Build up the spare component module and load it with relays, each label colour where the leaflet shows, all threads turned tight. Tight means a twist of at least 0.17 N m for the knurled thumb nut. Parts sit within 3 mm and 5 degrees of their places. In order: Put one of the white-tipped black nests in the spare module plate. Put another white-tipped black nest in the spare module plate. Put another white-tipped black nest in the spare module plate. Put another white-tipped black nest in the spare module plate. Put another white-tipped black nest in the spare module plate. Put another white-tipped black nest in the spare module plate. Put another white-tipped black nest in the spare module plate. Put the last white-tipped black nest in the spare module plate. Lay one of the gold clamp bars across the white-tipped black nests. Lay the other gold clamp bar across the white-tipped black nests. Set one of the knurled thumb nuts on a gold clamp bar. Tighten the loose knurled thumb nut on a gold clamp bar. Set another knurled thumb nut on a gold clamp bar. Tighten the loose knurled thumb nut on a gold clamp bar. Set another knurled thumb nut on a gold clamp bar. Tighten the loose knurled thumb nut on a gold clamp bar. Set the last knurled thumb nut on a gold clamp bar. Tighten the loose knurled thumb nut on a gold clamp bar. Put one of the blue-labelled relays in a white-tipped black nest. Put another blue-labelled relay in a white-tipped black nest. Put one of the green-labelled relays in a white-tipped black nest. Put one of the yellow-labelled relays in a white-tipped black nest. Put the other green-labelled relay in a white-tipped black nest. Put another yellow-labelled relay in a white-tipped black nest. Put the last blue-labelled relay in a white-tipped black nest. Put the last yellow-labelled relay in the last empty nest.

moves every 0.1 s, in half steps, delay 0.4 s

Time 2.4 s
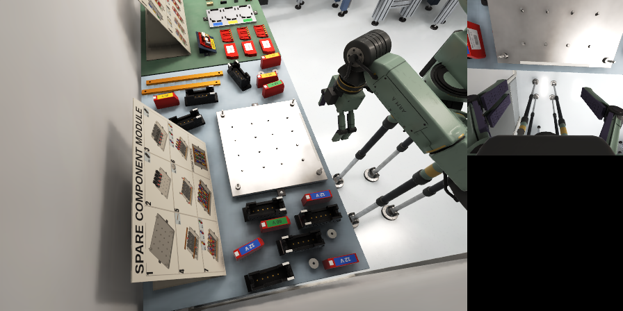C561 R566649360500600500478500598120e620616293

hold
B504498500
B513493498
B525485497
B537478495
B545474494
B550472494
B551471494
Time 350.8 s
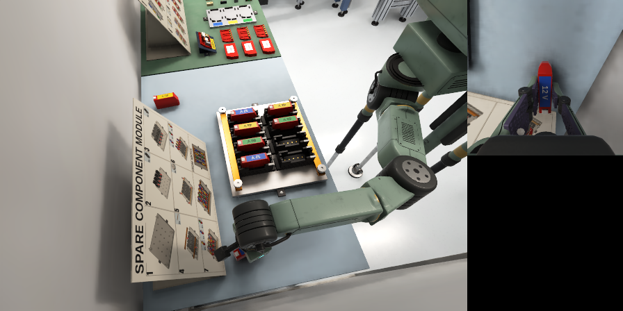C561 R505670274500600500545500411021e588628301

R500500500500500500490
hold
hold
hold
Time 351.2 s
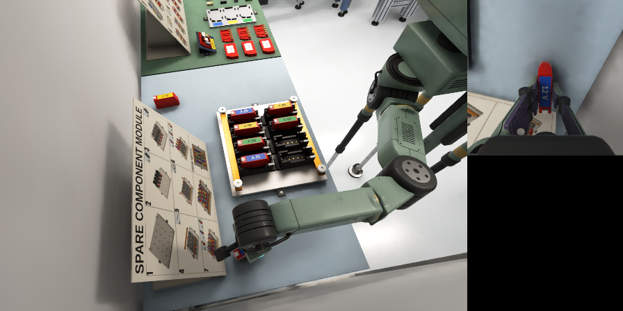C561 R505670274500600500545500411021e588628301

hold
R504466507
R509434519500502500500
R523430550500506500500
R536446582500508500500
R546458599500510500500
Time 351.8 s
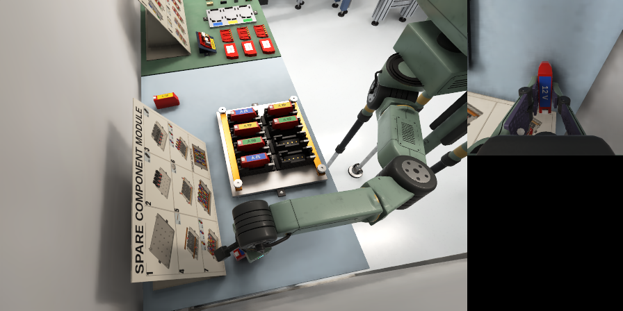C561 R505670274501600500545500411021e588628301

R548464606502510499500
R549466610502512499500
R547468608502512499500e534490498
R549468610502510499500
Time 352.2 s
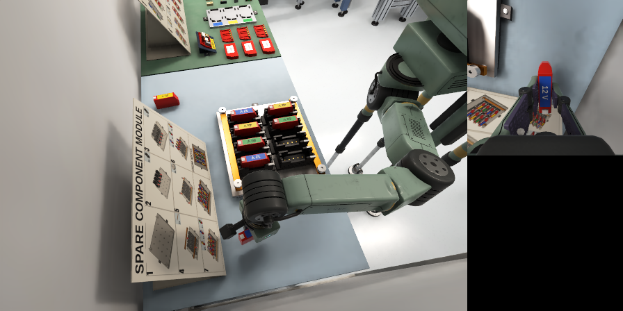C561 R509657285500600499541499409021e595621301

R549468608503510497500
R549466610503510497500
R547466608502510499500
R547468608502512499500
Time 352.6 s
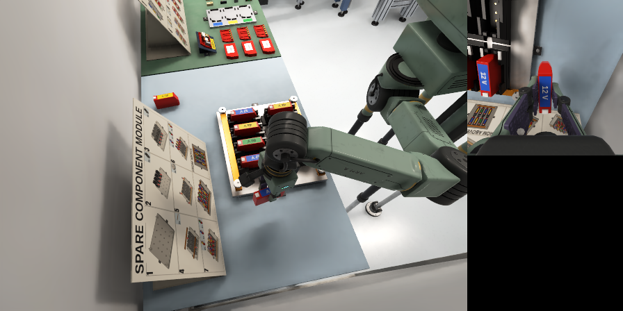C561 R520650308499600499533499406021e605617300

R548472606502512499500
R541490594502510499500
R532510574502506499500
R520530546
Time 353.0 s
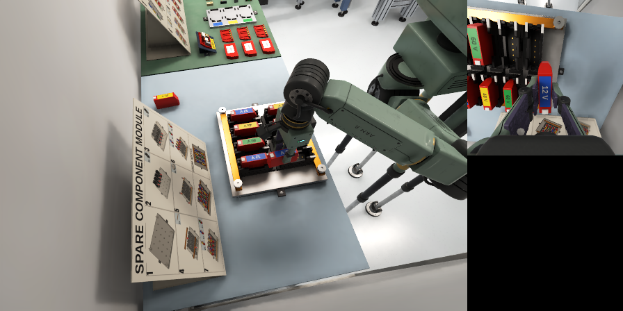C561 R529643329500600499527499404021e609612301

R506542516
R499544504
R500540500502502501500
R500522500
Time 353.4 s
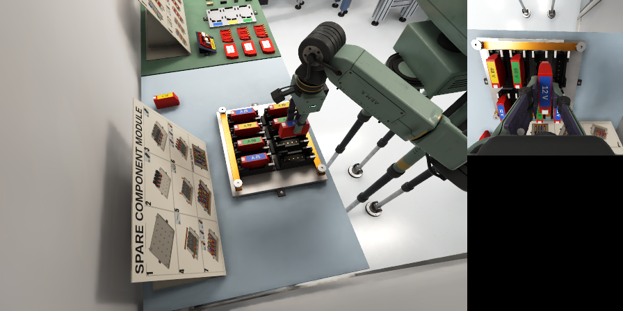C561 R539640352500600499519499402021e609607304

R500506500
hold
hold
hold
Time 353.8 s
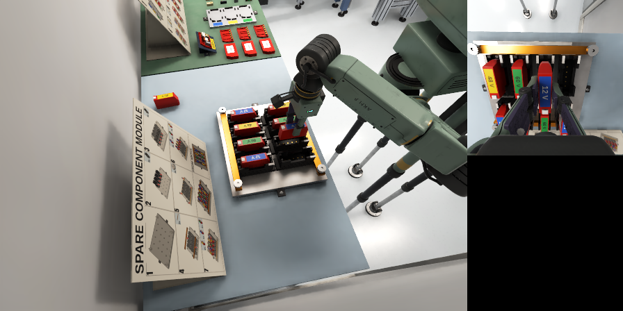C561 R540649354500600500518500402021e609611302

R496510499
R494522498
R496528501
R499530502498500499500
R500534500
R500530500
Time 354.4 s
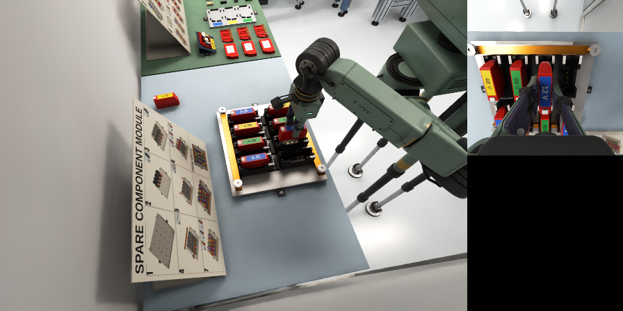C561 R540651354500600500518500402021e609612301

R502516501
hold
R500504500
hold
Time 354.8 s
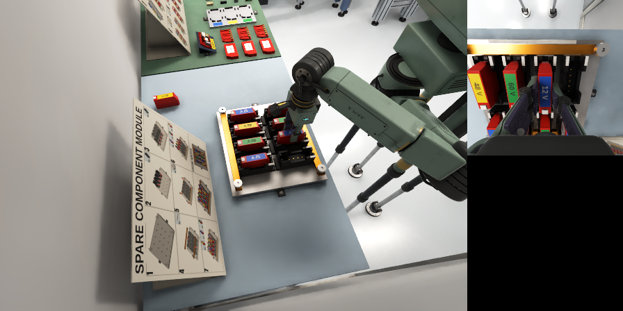C561 R539658354501600499518499402021e609614301

hold
R500502500500500500510
R500500500500500500508
hold
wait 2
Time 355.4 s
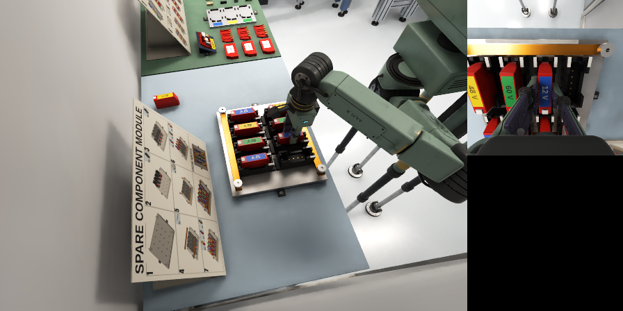C561 R539659355501600500518500402021e609615300

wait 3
R500472500
R500446500
R500442500
R500452500
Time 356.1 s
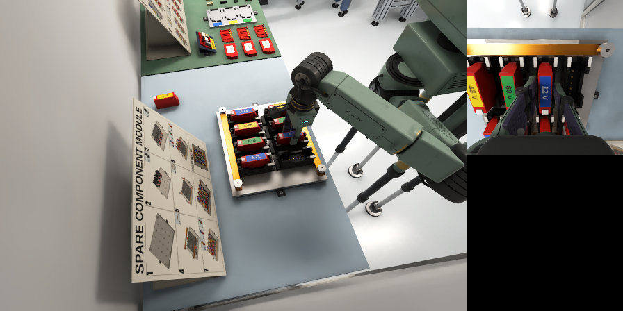C561 R540659355501600500518500402029e609615300

R500472500
R500492500500500500500
hold
hold
